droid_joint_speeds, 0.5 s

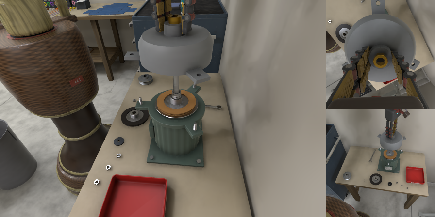R joints -1 21 21 75 0 62 -85, 687 9 1092, 0 0 -100, 100 -7 0, 42. Torso joints 254. Camera 881 -316 1191, -45 60 -66, 83 55 -6

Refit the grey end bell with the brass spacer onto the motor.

[0.00, 0.07, 0.08, 0.02, 0.00, -0.16, 0.00, 0.75, 0.000]
